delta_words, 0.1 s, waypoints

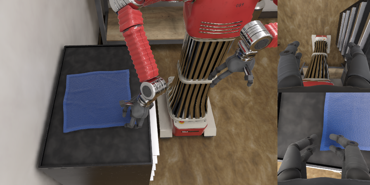R -43 866 427, -40 91 -8, -20 0 98, 32, tips 18 -24 146, 18 24 147, -18 24 146, -18 -24 147. L 365 717 526, 0 100 0, -100 0 -3, 126, tips 18 74 147, 18 -74 147, -18 -74 147, -18 74 147. Camera 908, 0 84 55, 100 0 0

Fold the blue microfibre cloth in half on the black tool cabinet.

R left 2 down 4 away 4 tipaway 0 open 1t500500500i500501500m500500500r500499500 L right 0
